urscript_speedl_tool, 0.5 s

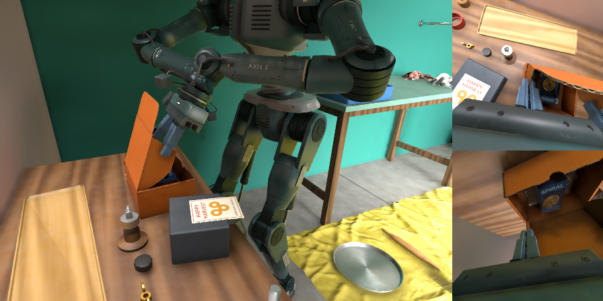R -186 270 729, -65 72 -25, 34 -2 -94, 1. L -133 254 580, -48 85 -23, -45 -2 89, 1. Base. Camera 413, 0 40 92, 100 0 0

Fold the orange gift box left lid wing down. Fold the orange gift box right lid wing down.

speedl(in_tool([0.064, -0.007, 0.018, -0.05, -0.62, -0.05]), a=5) # right
rq_move(249) # right
speedl(in_tool([-0.066, -0.006, 0.022, -0.05, 0.61, 0.06]), a=5) # left
rq_move(245) # left
set_base([0.000, 0.000, 0.000])
